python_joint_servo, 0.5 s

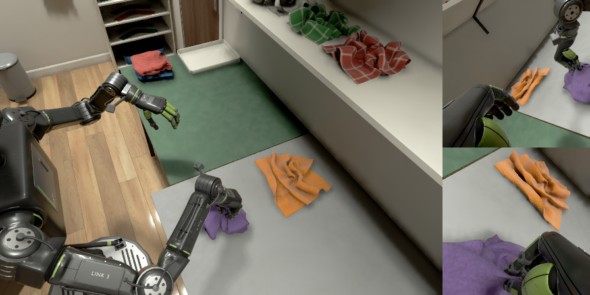R joints 61 33 -56 84 48 -83 38, 579 -188 863, -21 -1 -98, 98 3 -21, 0, tips 17 35 125, 25 50 126, 2 50 126, -13 46 122, -27 49 110. L joints 44 37 -21 121 58 -81 11, 493 135 1029, 26 -21 -94, -74 59 -33, 67, tips 15 -6 124, 21 -87 125, 4 -87 125, -13 -88 122, -28 -90 109. Torso joints 386. Base. Camera 346 -648 1803, 28 59 -76, 90 -43 0
right.servo_j([1.058, 0.573, -0.970, 1.462, 0.835, -1.454, 0.655])
right.gripper.move(0.000)
right.move_thumb(0.017, 0.035, 0.125)
right.move_index(0.025, 0.050, 0.126)
right.move_middle(0.002, 0.050, 0.126)
right.move_ring(-0.013, 0.046, 0.122)
right.move_little(-0.027, 0.049, 0.110)
left.servo_j([0.774, 0.642, -0.364, 2.112, 1.010, -1.415, 0.183])
left.gripper.move(0.067)
left.move_thumb(0.015, -0.006, 0.124)
left.move_index(0.021, -0.087, 0.125)
left.move_middle(0.004, -0.087, 0.125)
left.move_ring(-0.013, -0.088, 0.122)
left.move_little(-0.028, -0.090, 0.109)
torso.move(0.386)
base.move(0.000, 0.000, 0.000)

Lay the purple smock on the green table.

right.servo_j([1.083, 0.602, -0.941, 1.613, 0.786, -1.490, 0.733])
right.move_thumb(0.018, 0.065, 0.113)
right.move_index(0.019, 0.035, 0.119)
right.move_middle(0.004, 0.039, 0.121)
right.move_ring(-0.013, 0.047, 0.122)
left.servo_j([0.692, 0.669, -0.306, 2.139, 1.042, -1.323, 0.123])
left.gripper.move(0.066)
left.move_index(0.021, -0.088, 0.126)
left.move_middle(0.004, -0.088, 0.125)
